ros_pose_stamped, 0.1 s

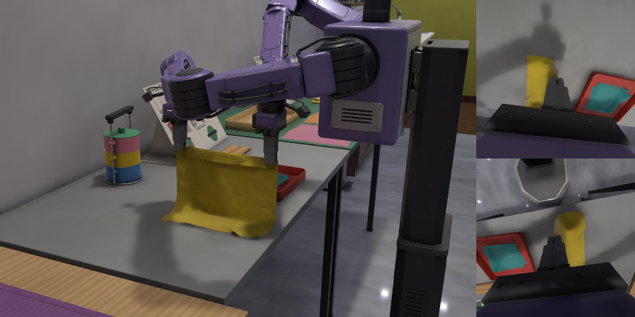R 270 68 178, -1 0 -100, 0 100 0, 2. L 532 68 178, 0 0 -100, 0 -100 0, 2. Base. Camera -155 1262 577, 38 -88 -30, -92 -40 1
right_pose: {position: {x: 0.2704, y: 0.0684, z: 0.1781}, orientation: {x: 0.001, y: -1.000, z: 0.000, w: 0.003}}
right_gripper: {position: 0.0020}
left_pose: {position: {x: 0.5317, y: 0.0679, z: 0.1781}, orientation: {x: -1.000, y: 0.000, z: 0.000, w: 0.001}}
left_gripper: {position: 0.0020}
base: {forward: 0.0000, left: 0.0000, turn_left: 0.000}

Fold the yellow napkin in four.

right_pose: {position: {x: 0.2705, y: 0.0491, z: 0.1610}, orientation: {x: 0.000, y: -1.000, z: 0.001, w: 0.003}}
right_gripper: {position: 0.0002}
left_pose: {position: {x: 0.5312, y: 0.0495, z: 0.1600}, orientation: {x: -1.000, y: 0.001, z: -0.001, w: -0.001}}
left_gripper: {position: 0.0007}
base: {forward: 0.0002, left: 0.0000, turn_left: 0.000}
